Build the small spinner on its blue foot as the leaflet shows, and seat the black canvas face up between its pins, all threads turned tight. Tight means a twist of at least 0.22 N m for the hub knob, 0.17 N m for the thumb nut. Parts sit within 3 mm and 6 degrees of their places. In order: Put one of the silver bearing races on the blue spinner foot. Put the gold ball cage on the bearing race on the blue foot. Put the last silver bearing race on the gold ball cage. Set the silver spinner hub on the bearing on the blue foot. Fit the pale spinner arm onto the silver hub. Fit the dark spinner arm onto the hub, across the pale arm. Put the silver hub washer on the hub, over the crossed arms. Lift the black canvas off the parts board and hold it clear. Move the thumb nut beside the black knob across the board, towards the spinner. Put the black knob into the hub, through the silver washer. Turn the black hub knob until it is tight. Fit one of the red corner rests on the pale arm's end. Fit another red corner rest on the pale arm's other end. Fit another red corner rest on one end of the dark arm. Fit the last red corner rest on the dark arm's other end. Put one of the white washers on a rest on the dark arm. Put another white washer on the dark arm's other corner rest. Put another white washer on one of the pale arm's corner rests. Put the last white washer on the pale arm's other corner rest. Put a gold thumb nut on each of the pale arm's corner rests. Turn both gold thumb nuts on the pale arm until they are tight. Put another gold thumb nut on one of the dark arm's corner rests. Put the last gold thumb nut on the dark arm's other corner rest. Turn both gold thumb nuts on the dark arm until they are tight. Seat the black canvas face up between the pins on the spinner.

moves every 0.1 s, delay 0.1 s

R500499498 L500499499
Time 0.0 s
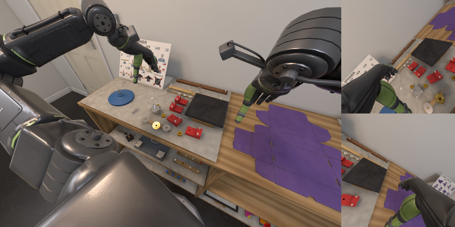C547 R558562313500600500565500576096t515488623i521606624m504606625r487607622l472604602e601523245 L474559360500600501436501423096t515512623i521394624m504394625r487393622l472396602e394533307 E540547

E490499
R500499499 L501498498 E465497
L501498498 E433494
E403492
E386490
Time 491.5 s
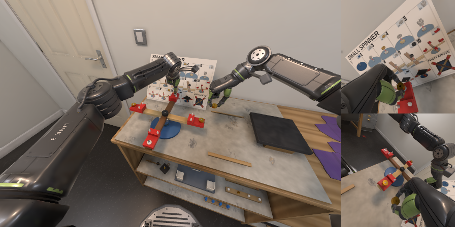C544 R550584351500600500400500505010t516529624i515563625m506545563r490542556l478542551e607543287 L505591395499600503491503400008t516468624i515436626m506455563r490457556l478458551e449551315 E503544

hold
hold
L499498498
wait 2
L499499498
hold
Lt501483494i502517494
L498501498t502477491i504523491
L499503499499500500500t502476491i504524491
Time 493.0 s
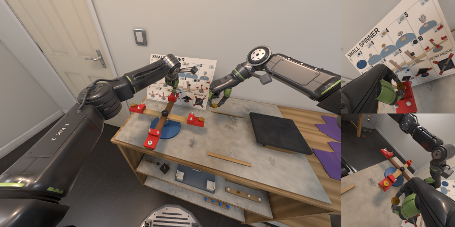C544 R550584351500600500400500505010t516529624i515563625m506545563r490542556l478542551e607543287 L503592396499600502496502400007t516468624i515436626m507455563r490457556l478458551e448551315 E503544

L464498504500483500500
L461498501500482500500e484496499
L461498497500482500500e483495500
L462498493500482500500
L463498490500482500500
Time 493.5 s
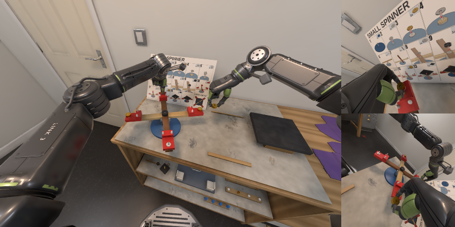C544 R550584351500600500400500505010t516529624i515563625m506545563r490542556l478542551e607543287 L484592397499600502528502404007t517468624i515436626m507455563r490457556l478458551e440550315 E503544

L464499486500482500500
L464499483500481500500
L467499480500482500500
L469498477499482500500e480497495
L471498474499482500500
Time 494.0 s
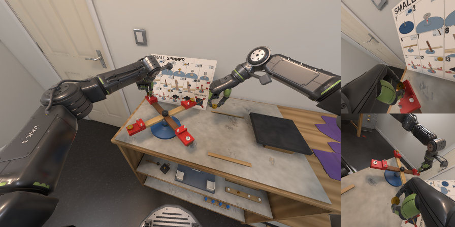C544 R551584351500600500400500505010t516529624i515563625m506545563r490542556l478542551e608543287 L465592388499600502559502419007t517468624i515436626m507455563r490457556l478458551e427551313 E503544

L474498472500482501500
L476499469499482500500
L479499468499482500500
L482499466499482500500e486493494
L486499464499482500500e488486494
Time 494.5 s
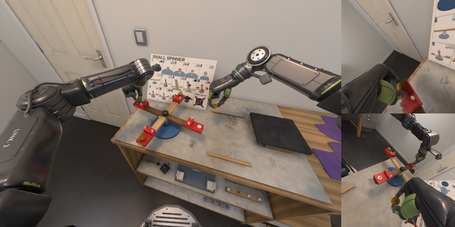C544 R551584351500600500400500505010t516529624i515563625m506545563r490542556l478542551e608543288 L452592372498600501583502444007t517468624i515436626m507455563r490457556l478458551e415550309 E503544

L490498463500482500500e492483495
L493499464500482500500e494483495
L496499471499486500500t500476491e498486497
L500499481499491500500e502488499
L501499490e501492499
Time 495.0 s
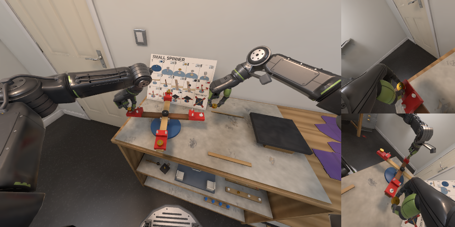C544 R551584352500600500400500505010t516529624i515563625m506545563r490542556l478542551e608543288 L448592355498600501596502472007t516468624i515436626m507455563r490457556l478458551e410542306 E503544

L501499496499499500500
hold
hold
hold
hold
R493498499501490500500
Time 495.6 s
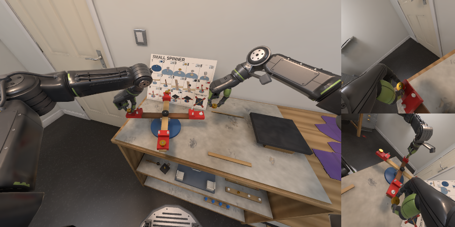C544 R551584352500600500400500505010t516529624i515563625m506545563r490542556l478542551e608543288 L448592354498600500597502474007t515467624i515435626m507455563r490457556l478458551e410540306 E503544

R487497500501478500500
R483499500500470500500
R482500500500464500500
R482502500500462500500e452499529
R482503500500464500500
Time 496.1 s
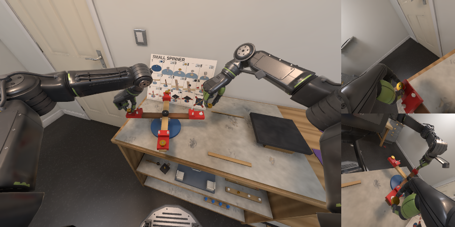C544 R544584352499600500407500463010t516529624i515563625m506545563r490542556l478542551e595544297 L448592354498600500596502474007t515467624i515435626m507455563r490457556l478458551e410540306 E503544

R485505499500472500500
R489507498499482500500
R495505499500491500500
R499501499
hold
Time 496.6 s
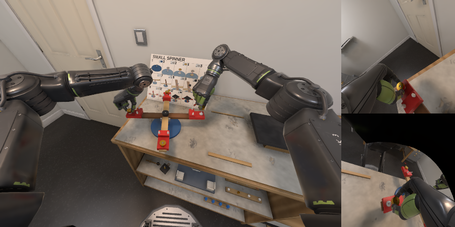C544 R537587352499600499432499426010t516529624i515563625m506545563r490542556l478542551e578545305 L448593354498600500596502474007t515467624i515435626m507455563r490457556l478458551e410540306 E503544

R501498498500500500500
hold
hold
hold
R500499498
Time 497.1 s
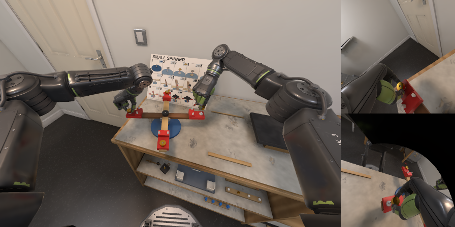C544 R537587352499600499433499426010t516529624i515563625m506545563r490542556l478542551e578545305 L448592354498600500596502474007t515467624i515435626m507455563r490457556l478458551e410540306 E503544

R501502498
R502507499
R503510499
R502509499
R501507498
R500504498
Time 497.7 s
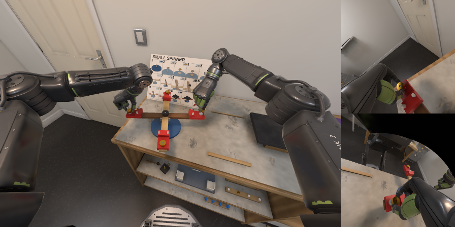C544 R538591352499600499433499426010t516529624i515563625m506545563r490542556l478542551e578547305 L448593354498600500596502474007t515467624i515435626m507455563r490457556l478458551e410540306 E503544

R500502498
R499502499
hold
hold
R500499498
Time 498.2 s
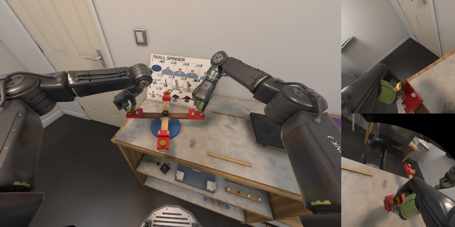C544 R538593352499600499433499426010t516529624i515563625m506545563r490542556l478542551e578549305 L448592354498600500596502474007t515467624i515435626m507455563r490457556l478458551e410540306 E503544

hold
hold
hold
hold
R501499498
hold
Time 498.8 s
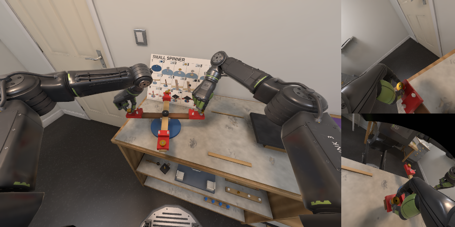C544 R538593352499600499433499426010t516529624i515563625m506545563r490542556l478542551e578549305 L448592354498600500596502474007t515467624i515435626m507455563r490457556l478458551e410540306 E503544

hold
hold
R501501498t502520494i503481494r500501500
R501503498t502523492i503479492
R500503499t502523492i504478492
R500501499t502523492i504477491
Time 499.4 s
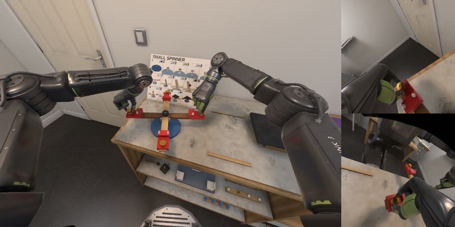C544 R538594352499600499433499426009t516531624i515563625m506545563r490542556l478542551e579549305 L448592354498600500596502474007t515467624i515435626m507455563r490457556l478458551e410540306 E503544

R500500498
Rt501523492
hold
hold
L500499499500508500500t502479492i504523492e497493497
L500499498500517500500t501481493i503521493e491486492
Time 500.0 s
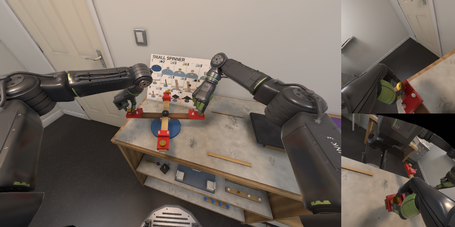C544 R538594352499600499433499426009t516530624i515563625m506545563r490543556l478542551e579549305 L448592354498600500596502474007t515467624i515435626m507455563r490457556l478458551e410540306 E503544

L499499498500527499500t502482493i503520493e484481486
L499499498500537499500t501483494i502519494
L499499498500545500500
L499499498500550500500t500484494i503518494
L499499498500552500500
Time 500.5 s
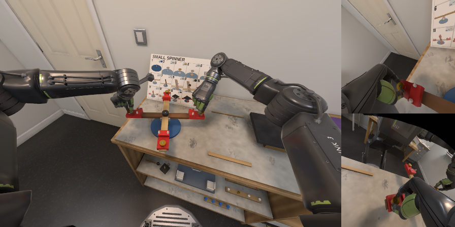C544 R538594352499600499433499426009t516531624i515563625m506545563r490543556l478542551e579549305 L448592354498600501567502426007t516467624i515435626m507455563r490457556l478458551e399535297 E503544

L499499498500551500500t500484495
L499499499500549499500i503518495e471512471
L499499499500547499500t500485495
L499499499500544499500
L499499500500540499500
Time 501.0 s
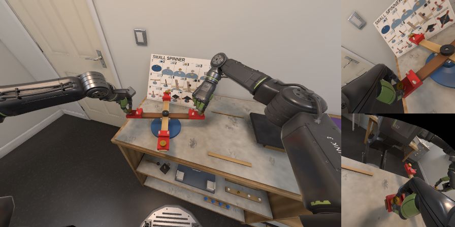C544 R538594352499600499433499426009t516530624i515563625m506545563r490543556l478542551e579550305 L447593354499600502479502402007t516467624i515435626m507455563r490457556l478458551e382541282 E503544

L499499500500538500500
L499499500500538500500
L500499500500538500500e505515510
L500499500499541500500e510523517
L500500500499546500500
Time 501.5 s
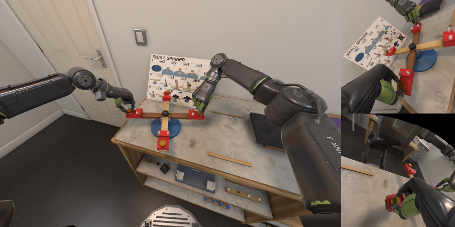C544 R538595352499600499433499426009t516530624i515563625m506545563r490543556l478542551e579550306 L447592354500600503419502442007t516467624i515435626m507455563r490457556l478458551e380547281 E503544

L500500500499549500500
L500499500500546500500
L501499500500537500500
L501499499500519500500
L500499499500506500500
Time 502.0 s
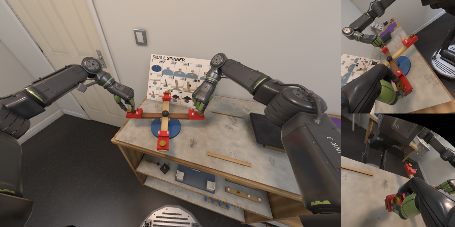C544 R538595352499600499433499426008t516531624i515563625m506545563r490543556l478542551e579550305 L447593355502600502402502519007t516467624i515435626m507455563r490457556l478458551e392554295 E503544

hold
hold
R501499499500508500500t500522492i504478492 L500499499500499502500t500491497i502511497
R501499499500517500500t500520493i504480493e517499493 L500499499499498503500t500498500i500502500
R501500499500528500500t500518494i503481494 L501499498499492502500t500502500i500498500
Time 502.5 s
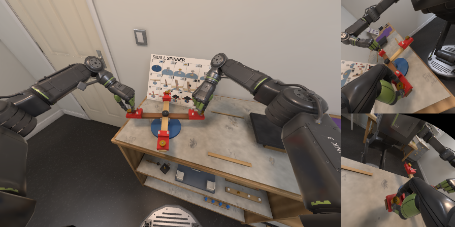C544 R538595352499600499429499429008t516531624i515563625m506545563r490543556l478542551e581550305 L447593355502600501403502524007t516467624i515434626m507455563r490457556l478458551e394554296 E503544

R501500499500537500500t501517495i502482494 L501500498500484501500t500504500i500497500e489497490
R501499499501545501500 L501500498501473501500t500508500i500493499m500500502r500501501l500501501
R501499499501550501500t503516495i503483494e544496472 L501500498500463500500t500508500m500501506r500501502l500500503
R501499499501550501500 L500500498500457500500i500498499m500502507r500502506l500501504
R501499499501548500500t503516495i502484495e527485476 L500498498501455500500m500501507r500501504l501502506
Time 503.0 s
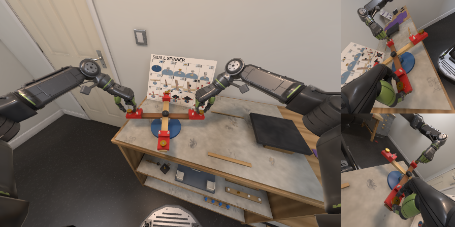C544 R538595353499600500400499494009t514530624i516563625m506545563r490543556l478542551e601548294 L447594354499600500401499485018t516475624i515428626m507456565r490457557l478458552e386552289 E503544

R501499499500544500500e518475479 L501498499501457499500i500502500m500500505r500502506
R501499499500538501500 L501499499500461499500r500501505l501500502
R502499500500536501500t502515495 L501499499500463499500m500500502r500501503l500500502e497489494
R502499500500535500500 L501498500500464500500m500500501r500500502
R501499499500535500500 L501499499500465500500e504497505
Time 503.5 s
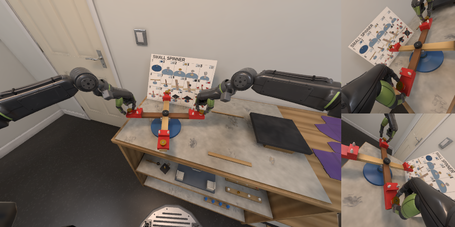C543 R538594353499600501425498566009t515530624i515564625m506545563r490543556l478542551e610537284 L447593355500600500440500420020t516477624i515429626m507457573r490460565l478460558e380548281 E503544

R501499498500536500500e493488503 L501499499500465500500l501501501e506504510
R501499499500540500500e493506510 L501499499500460500500
R501499500501545500500 L501499500500455500500
R502499500501549500500 L501499500500452500500
R501498499500551500500 L501499499500449500500e532489531
